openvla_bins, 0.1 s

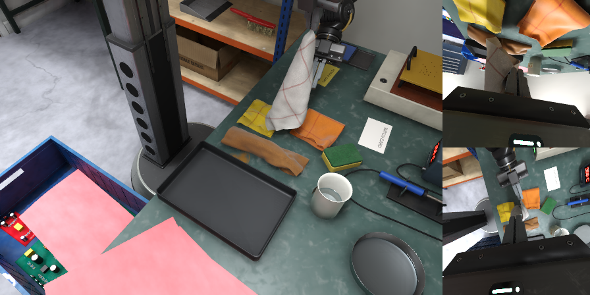R 198 -270 673, 20 34 92, 82 45 -35, 2. L 257 -179 880, -32 95 3, 92 32 -24, 2. Base. Camera 741, 0 -61 -79

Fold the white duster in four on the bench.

128 126 132 127 128 128 0 132 118 132 136 133 127 0 128 128 128
